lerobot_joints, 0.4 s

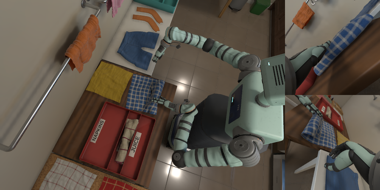R joints 53 48 -18 82 109 -97 -7, 587 -241 98, 0 0 -100, 47 88 0, 25, tips 13 20 104, 18 58 105, 3 58 105. L joints 53 32 -76 119 22 -116 128, 464 39 6, 46 0 -89, -89 0 -46, 25, tips 47 -87 62, 22 -120 82, 3 -129 85. Torso joints 201. Base. Camera 559 425 1024, 4 -38 -92, -95 -31 8
{"right_j1.pos": 53.1, "right_j2.pos": 47.6, "right_j3.pos": -18.5, "right_j4.pos": 82.3, "right_j5.pos": 108.5, "right_j6.pos": -97.0, "right_j7.pos": -7.2, "right_grip.pos": 31, "right_thumb_x.pos": 13.1, "right_thumb_y.pos": 20.4, "right_thumb_z.pos": 104.3, "right_index_x.pos": 17.8, "right_index_y.pos": 58.4, "right_index_z.pos": 104.9, "right_middle_x.pos": 3.3, "right_middle_y.pos": 58.2, "right_middle_z.pos": 105.0, "left_j1.pos": 53.1, "left_j2.pos": 32.4, "left_j3.pos": -75.5, "left_j4.pos": 119.4, "left_j5.pos": 22.4, "left_j6.pos": -116.2, "left_j7.pos": 128.1, "left_grip.pos": 31, "left_thumb_x.pos": 47.1, "left_thumb_y.pos": -87.3, "left_thumb_z.pos": 62.3, "left_index_x.pos": 22.4, "left_index_y.pos": -120.3, "left_index_z.pos": 81.8, "left_middle_x.pos": 3.1, "left_middle_y.pos": -129.3, "left_middle_z.pos": 85.2, "t1.pos": 201.3, "forward.pos": 0.0, "left.pos": 0.0, "turn_left.pos": 0.0}

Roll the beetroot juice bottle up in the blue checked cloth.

{"right_j1.pos": 53.1, "right_j2.pos": 47.6, "right_j3.pos": -18.5, "right_j4.pos": 82.3, "right_j5.pos": 108.5, "right_j6.pos": -97.0, "right_j7.pos": -7.2, "right_grip.pos": 31, "right_thumb_x.pos": 13.0, "right_thumb_y.pos": 20.7, "right_thumb_z.pos": 104.3, "right_index_x.pos": 17.5, "right_index_y.pos": 58.9, "right_index_z.pos": 105.0, "right_middle_x.pos": 3.2, "right_middle_y.pos": 58.4, "right_middle_z.pos": 105.1, "left_j1.pos": 53.1, "left_j2.pos": 32.3, "left_j3.pos": -75.7, "left_j4.pos": 119.1, "left_j5.pos": 22.0, "left_j6.pos": -115.9, "left_j7.pos": 128.2, "left_grip.pos": 30, "left_thumb_x.pos": 47.8, "left_thumb_y.pos": -87.2, "left_thumb_z.pos": 62.3, "left_index_x.pos": 22.5, "left_index_y.pos": -120.3, "left_index_z.pos": 81.7, "left_middle_x.pos": 3.2, "left_middle_y.pos": -129.3, "left_middle_z.pos": 85.2, "t1.pos": 201.3, "forward.pos": 0.0, "left.pos": 0.0, "turn_left.pos": 0.0}
